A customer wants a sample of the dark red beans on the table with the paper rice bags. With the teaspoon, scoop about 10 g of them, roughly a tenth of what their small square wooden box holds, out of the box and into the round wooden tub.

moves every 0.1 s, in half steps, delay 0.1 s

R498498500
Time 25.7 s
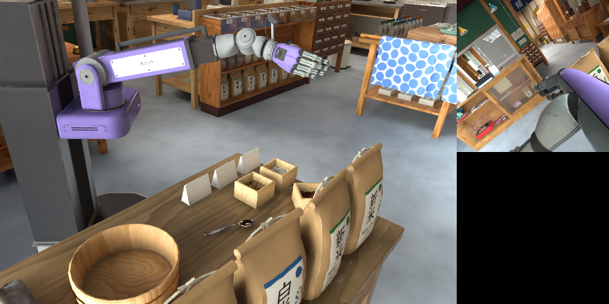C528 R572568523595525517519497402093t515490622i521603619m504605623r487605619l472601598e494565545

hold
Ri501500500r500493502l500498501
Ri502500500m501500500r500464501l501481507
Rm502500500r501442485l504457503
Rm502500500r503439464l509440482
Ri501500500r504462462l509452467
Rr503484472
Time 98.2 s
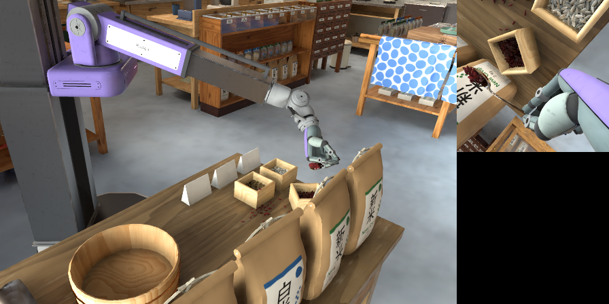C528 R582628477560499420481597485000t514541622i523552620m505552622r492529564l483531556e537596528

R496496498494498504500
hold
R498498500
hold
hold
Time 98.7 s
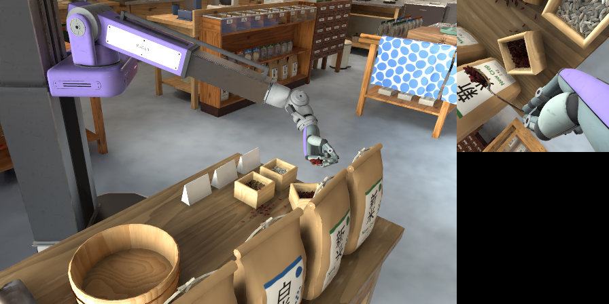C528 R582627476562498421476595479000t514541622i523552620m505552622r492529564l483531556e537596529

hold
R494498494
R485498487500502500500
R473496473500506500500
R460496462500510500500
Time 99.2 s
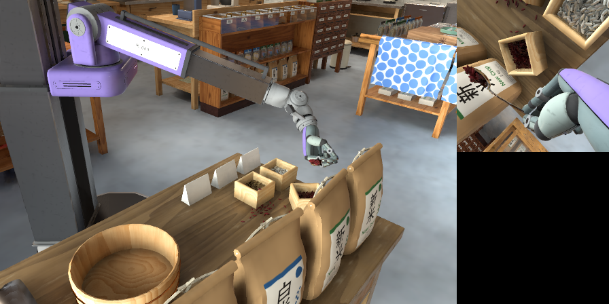C528 R581627476561498421476595480000t514541622i523552620m505552622r492529564l483531556e536596528

R447496451500512500500
R437496443500514500500
R432494438500516500500
R432494436500518500500
R432494436500518500500
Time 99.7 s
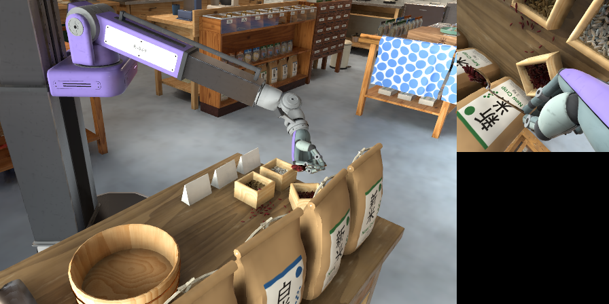C528 R568627464553499415474595482000t514541622i523552620m505552622r492529564l483531556e529595520

R432496436500516500500
R432496438500516498500
R430496436500516498500
R430494436500518500500
R430494436502518500500
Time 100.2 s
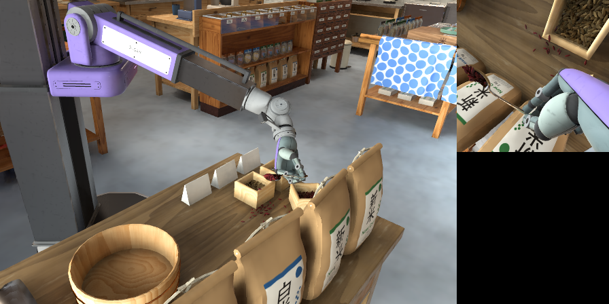C528 R553626449543498410473595486000t514541622i523552620m505552622r492529564l483531556e519594508

R432494436502518500500
R432494436500516500500
R434496437500516500500
R432496436500516498500
R432496436500516498500
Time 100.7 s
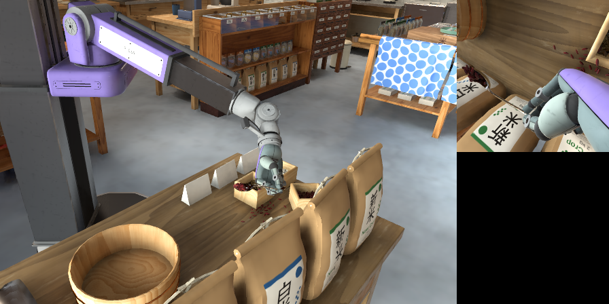C528 R535625432528499404471595491000t514541622i523552620m505552622r492529564l483531556e511593495

R432494436500516500500
R432494438500516500500
R432494438500518500500
R432496436500518500500
R432496436500516500500t500518492m501493496
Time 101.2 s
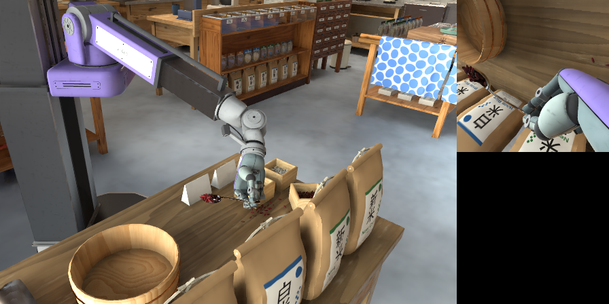C528 R518624416515499401471596495000t514541622i523552620m505552622r492529564l483531556e502592481

R432496438500516500500
R432494438500516500500
R432494436500516500500
R434494435500516498500
R432494436500516498500
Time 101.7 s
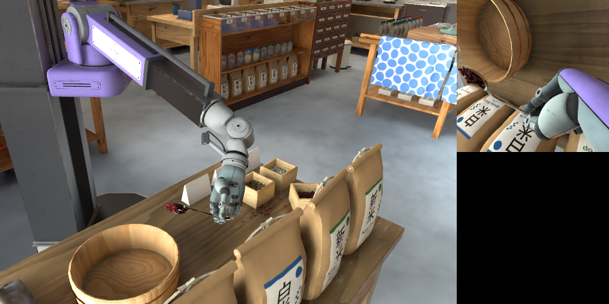C528 R503624401503500400471596499000t514541622i523552620m507553622r492529564l483531556e494592467

R432494436500516500500
R432496438500516500500
R434496435500518500500
R434496435500518498500
R437494439500516494500
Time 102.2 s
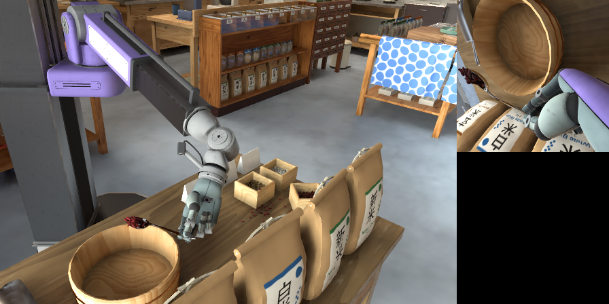C528 R486623385490500401472596503000t514541622i523552620m507553622r492529564l483531556e486591451

R449496453497514482500
R466496468494514472500
R483498483494512464500
R492496492494510460500
R496496496494508460500
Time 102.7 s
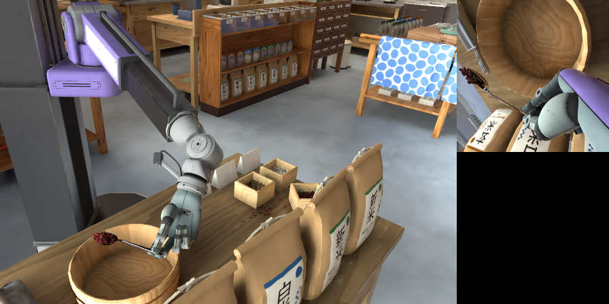C528 R474623373477500403485599504000t514541622i523552620m507553622r492529564l483531556e478589440

R496496498492508460500t502518492i499493497
R494496498490508462500
R490494501490510462500
R488492503490512462500
R488490503490512462500
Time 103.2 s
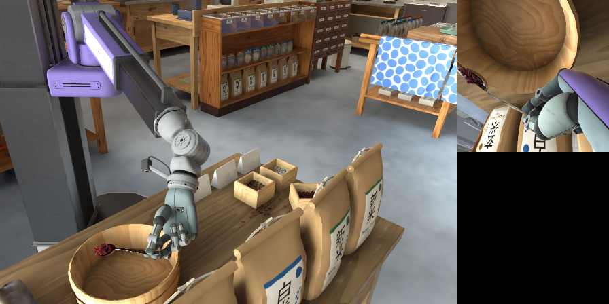C528 R472622372469503405521598496000t514541622i524552620m507553622r492529564l483531556e471587440

R488490503490512462500
R488490503488512463500
R486490507486514463500
R485488511486514465500
R483486515486512465500
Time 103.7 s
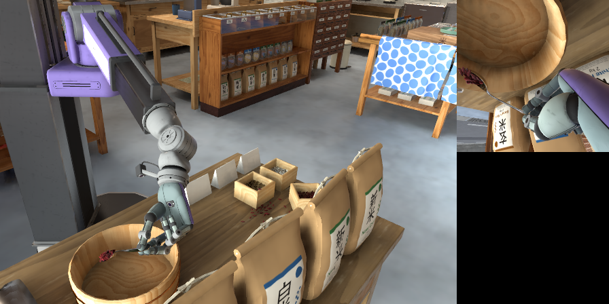C528 R468620373460506409550585483000t514541622i524552620m507553622r492529564l483531556e465586443

R481484517484512465500
R479486517482514467500
R479486517482514467500
R479486519482514465500
R479486521482514465500
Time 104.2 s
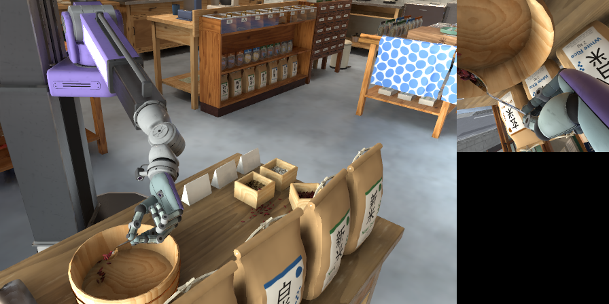C528 R464617376452507413569564467000t514541622i524552620m507553622r492529564l483531556e458587449

R479488523480512467500
R477490527478510467500
R478492531478510465500
R480494533478508465500t503518492i498494498m498492496
R480494531476508467500
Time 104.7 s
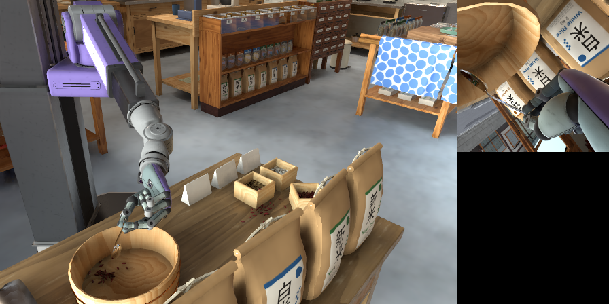C528 R458615382446508417580536451000t514541622i524552620m507553622r492529564l483531556e452590457

R480496531476508467500
R483496527478508471500
R487496523483506475500
R491496517487504483500
R493498510493502490500
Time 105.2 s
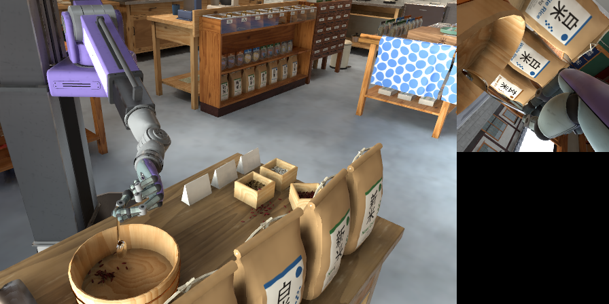C528 R454614389443508419582505443000t515541622i523552620m506553622r492529564l483531556e448596466

R496500506498502496500
hold
hold
hold
hold
hold
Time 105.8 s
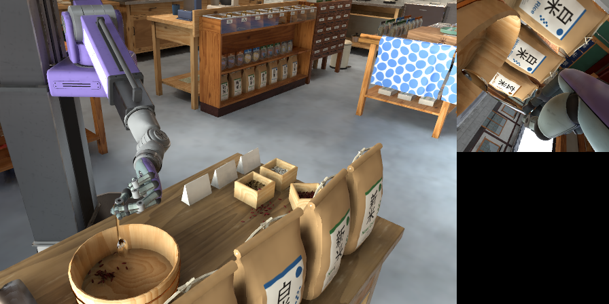C528 R453614391442509419581499442000t515541622i523552620m506553622r492529564l483531556e447597467

hold
hold
R502500502
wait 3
R502490498502500502500
R508478496504500508500
R518458491511500515500
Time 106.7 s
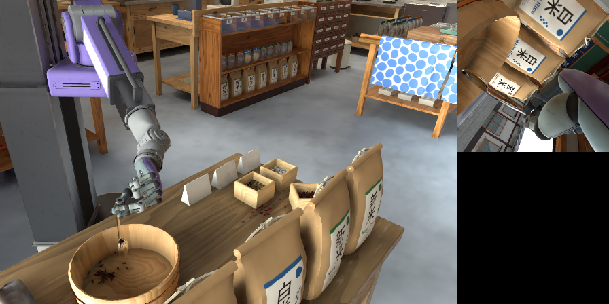C528 R453613390442509419581501442000t515541622i523552620m506553622r492529564l483531556e447596467

R530446492517498523500
R553452511517492525500
R574470534516484527500
R589488553511476525500
R594500563509474522500
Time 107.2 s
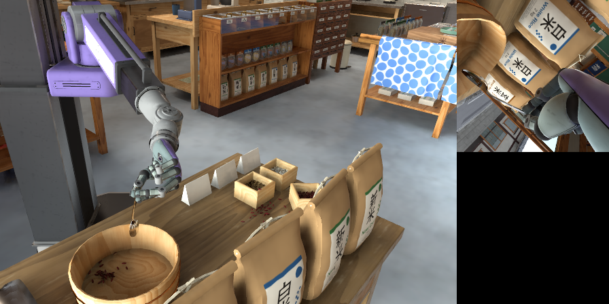C528 R465604393446508416582524449000t515541622i523552620m506553622r492529564l483531556e455584467

R598506567507472518500
R598508567507472518500
R596506567509470520500
R596504569509472520500
R594502567509472518500
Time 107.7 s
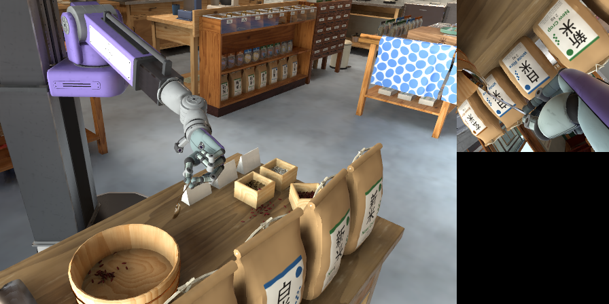C528 R487606407463506407586539468000t515541622i523552620m506553622r492529564l483531556e466582480

R596502567509472518500
R596500565507472520500
R596498565507472520500
R596496563509472518500
R596496565509470518500
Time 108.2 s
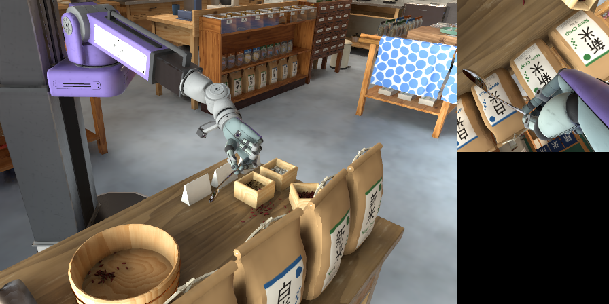C528 R511606423484508402583554491000t515541622i523552620m506553622r492529564l483531556e479578490

R596498563509470518500
R596498565509472520500
R596498565509472520500
R596498565507472520500
R596502563507470518500
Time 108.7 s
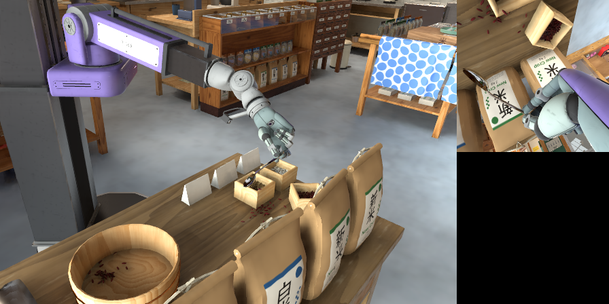C528 R538606441508515401572568516000t515541622i523552620m506553622r492529564l483531556e494573498

R596506563509472518500
R596512563509472518500
R596518563509472520500
R593524561509472520500
R591526559509472518500
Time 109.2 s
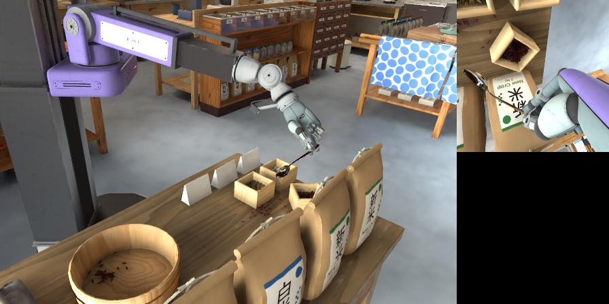C528 R562609457528524407554576535000t515541622i523552620m506553622r492529564l483531556e512571504

R587526555509474518500
R577524550507476516500
R558516539505482512500
R537510526504488506500
R517504511
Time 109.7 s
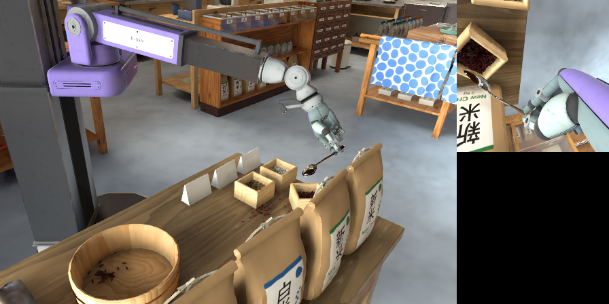C528 R582615469541533415536580548000t515541622i523552620m506553622r492529564l483531556e530572508

R504500504502498502500
hold
hold
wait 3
R496498498t503519492m499493497
hold
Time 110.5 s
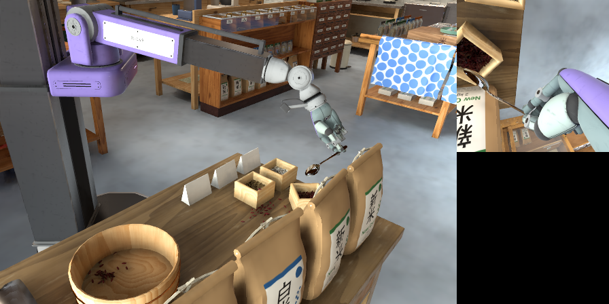C528 R583616470542534416534580549000t515541622i523552620m506553622r492529564l483531556e532572508

hold
hold
R498496498500502496500
R496496496499504490500
R492494494499508482500
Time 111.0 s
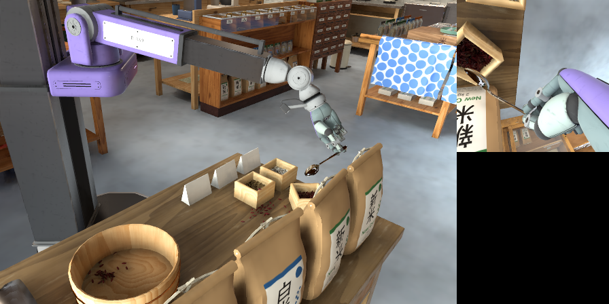C528 R583616470542534416534580549000t515541622i523552621m505553622r492529564l483531556e532572508

R490494495499512476500
R488494493498516472500
R487492491496518468500
R487492489496520466500
R487494491498518464500
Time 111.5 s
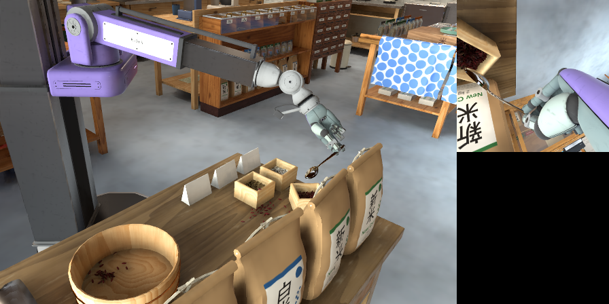C528 R581615468538525411555571544000t515541622i523552621m505553622r492529564l483531556e526576509

R487494491498518466500
R487492491498518466500
R487494491496518466500
R490498493498518466500
R490514495498514470500
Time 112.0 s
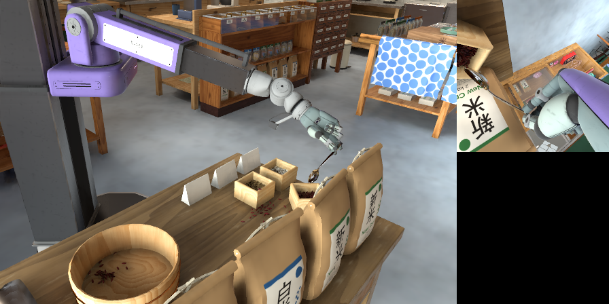C528 R578613465530515406577555533000t515541622i523552621m505553622r492529564l483531556e520583512

R490528495499510478500
R492538496499504486500t502518491i498493497
R494540498501502490500
R494538498
R492536498
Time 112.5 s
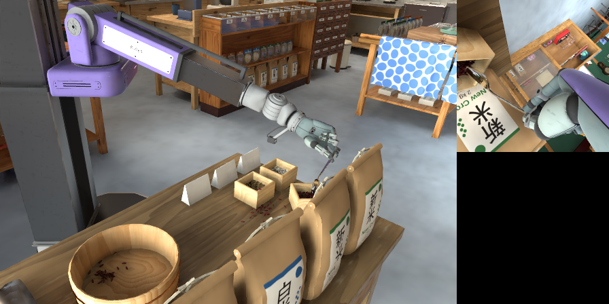C528 R576620464524509403589538526000t515542622i523553621m505553622r492529564l483531556e518594513

R492530498500500502500
R494528498498500506500
R498524500497500514500
R502522502493500522500
R506520502492500531500t502517492i498492497m500491495
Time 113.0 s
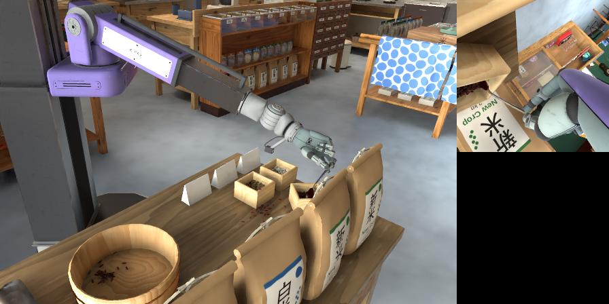C528 R575628463524509403588541525000t514542622i523553620m505554623r492529564l483531556e518600513

R510520501492500534500
R510520501492500536500
R510522503492500536500
R510522503490500539500
R510520505490500537500
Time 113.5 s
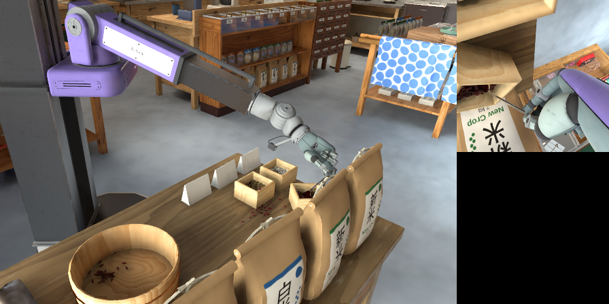C528 R577633464522508403572566521000t514541622i523553620m505553622r492529564l483531556e526600515

R508518506490498537500
R506514508492494534500
R506508508492492532500
R507500510492488529500
R507496512489486525500
